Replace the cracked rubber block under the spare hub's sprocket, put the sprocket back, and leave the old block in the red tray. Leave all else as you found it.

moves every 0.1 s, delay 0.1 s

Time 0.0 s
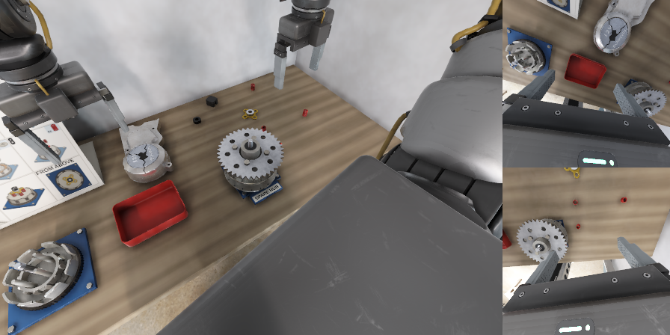C554 R526572370500600500576500565110e580487340 L426575320500600500576500565110e423481254

hold
B498500504
B493500514
B486500529
R499499498 L500499497 B479499544
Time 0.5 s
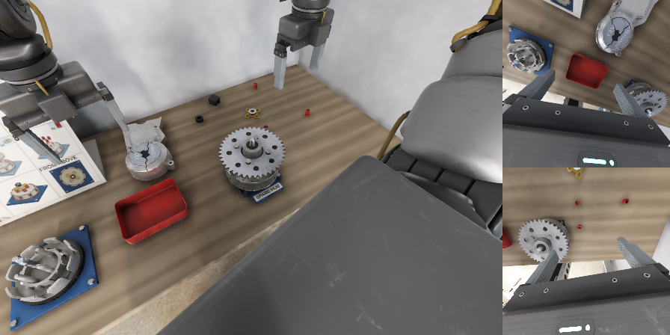C554 R526573370500600500576500565110e581487339 L426575319500600500576500565110e423481255

L499499496 B474499556
R498498498 B469498565
B466498571
R500500500 L500499499 B464497575
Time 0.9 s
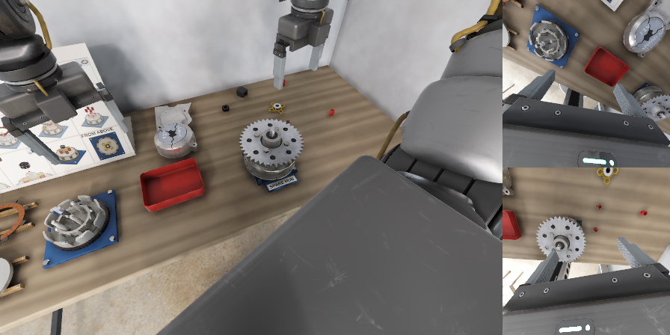C554 R526572370500600500576500565110e582487339 L426575319500600500576500565110e423481258

B464498574
L500499499 B466498569
B469498565
B473498558
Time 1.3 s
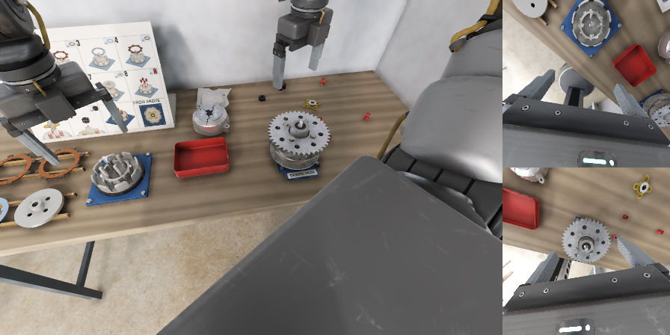C554 R526572370500600500576500565110e579487340 L426575319500600500576500564110e423481255

B478499545
L501501502 B483499532
R502500501 B491499518
hold
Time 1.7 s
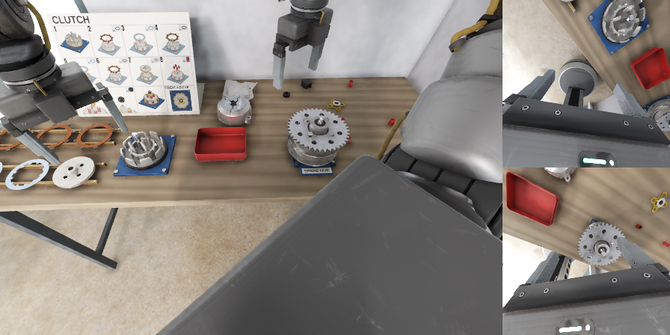C554 R526572370500600500576500565110e580487340 L426575320500600500576500564110e423481256

R501501501 L500500502
hold
R500500500 L500500500
hold
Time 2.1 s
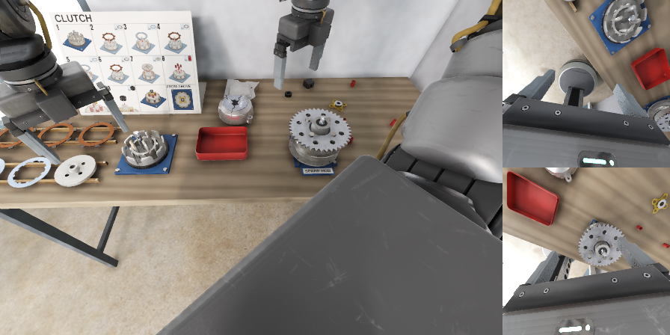C554 R526572370500600500576500565110e580487339 L426575319500600500576500564110e424481254

hold
hold
hold
hold
